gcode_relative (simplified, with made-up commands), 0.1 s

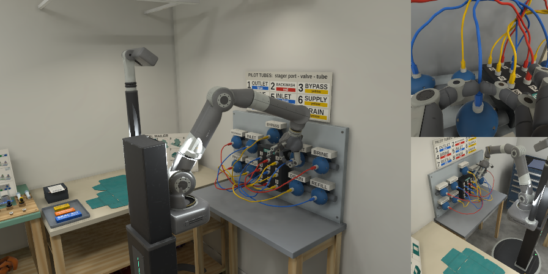R 620 -103 286, 8 34 -94, 0 94 34, 0, tips 0 -12 158, 30 95 176, 0 8 161, -30 95 176. Base. Camera -612 -1155 810, 56 80 -23, 81 -58 -4

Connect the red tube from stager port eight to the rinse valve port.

G91 G1 X-1.9 Y0.2 Z0.3
